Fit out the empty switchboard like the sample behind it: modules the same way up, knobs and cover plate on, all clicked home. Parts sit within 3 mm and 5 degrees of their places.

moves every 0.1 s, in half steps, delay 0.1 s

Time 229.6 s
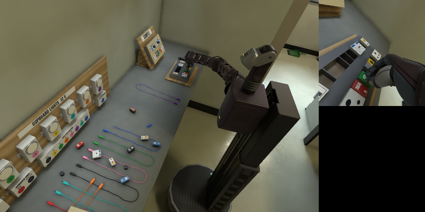C544 R588733616500600499536501593000t513534605i521544606m505542605r491534555l482533550e623672543

R501526496t500507497i499496498m500496498r500500499l500500499
R501528496t501512495i498495497m499494497r500500497l500500498
R500532498498500500500t501513496i499495499l501500498
R498538500l501500498
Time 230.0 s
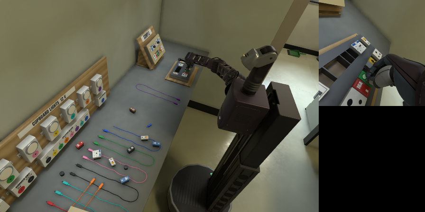C544 R588735616499600499536501593000t513536604i520542605m504540604r492534553l482533548e622674543

Rr500500498l501500498
R499526498t501511496
R499508498t500506497i499499499m501499499r500500499
R498488500t500499499i500503500m501505500r500500502l500500501
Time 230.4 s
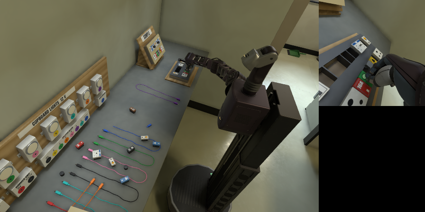C544 R588735616499600499536502593000t513537604i520542605m504540604r492534552l483533547e622674543

R499484498t499494500i501506500m501508501r500499502l500500503
Rt500494501i500506501m500507501r500499502
Rr500500502l500500502
R501496496i500502500
